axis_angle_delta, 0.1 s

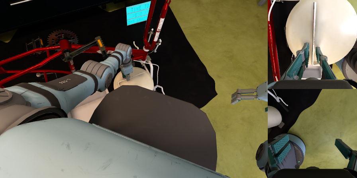R 429 -354 587, 0 0 -100, 0 -100 0, 120. L 469 212 412, 2 -2 -100, -69 -72 0, 19. Camera 78 22 1151, 40 15 -90, 35 -94 0

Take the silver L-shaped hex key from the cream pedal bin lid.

right position: 0.0 0.0 0.0
left position: 0.0 0.3 -0.5; rotation: 0.35 0.68 -0.65 0.6
